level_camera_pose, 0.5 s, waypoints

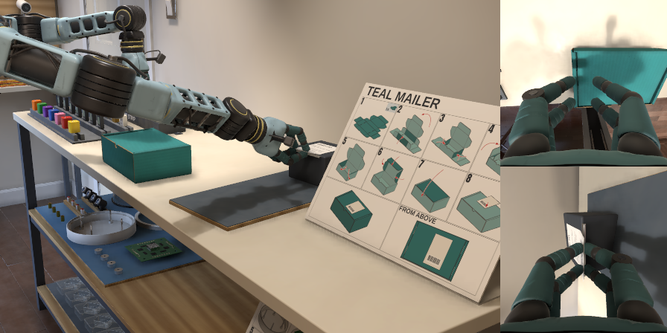R 107 360 1381, 69 44 57, -34 90 -28, 0, tips 19 -7 131, 19 5 131, -19 5 130, -19 -7 130. L -306 301 1660, 3 100 -6, 52 -7 -85, 23, tips 19 20 131, 19 -19 131, -19 -20 131, -19 19 131. Base. Camera 1275, 0 28 96, 100 1 0
R527590595569544557466590472000t500500500i500500500m500500500r500500500 L424575665503600494552493415023t500500500i500500500m500500500r500500500 B500500500

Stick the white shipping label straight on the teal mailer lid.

R529579597563557552456582464000t500509496i500488493m500489495r500512494 L424575665504600494552493415023
